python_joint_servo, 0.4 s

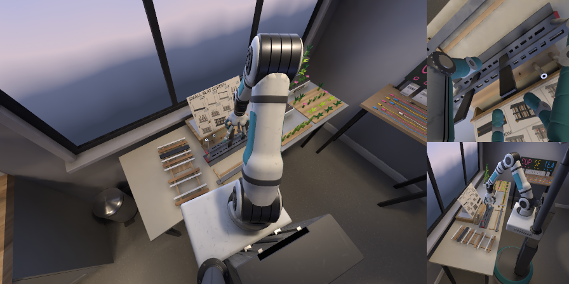R joints 26 33 114 -1 33 -33, 491 -209 255, -1 -1 -100, 99 15 -1, 79, tips 0 -47 146, 113 -37 129, 28 39 146, -28 39 147, -113 -37 129. Torso joints 861. Base. Camera 7 157 1015, 50 -22 -83, -41 -91 0
arm.servo_j([0.448, 0.572, 1.991, -0.013, 0.580, -0.584])
arm.gripper.move(0.079)
arm.move_thumb(0.000, -0.047, 0.146)
arm.move_index(0.113, -0.037, 0.129)
arm.move_middle(0.028, 0.039, 0.146)
arm.move_ring(-0.028, 0.039, 0.147)
arm.move_little(-0.113, -0.037, 0.129)
torso.move(0.861)
base.move(0.000, 0.000, 0.000)

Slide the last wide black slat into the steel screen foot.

arm.servo_j([0.329, 0.485, 2.014, -0.013, 0.646, -0.261])
arm.gripper.move(0.073)
arm.move_thumb(0.000, -0.044, 0.146)
arm.move_index(0.113, -0.037, 0.128)
arm.move_middle(0.027, 0.036, 0.146)
arm.move_ring(-0.026, 0.036, 0.147)
arm.move_little(-0.112, -0.037, 0.130)
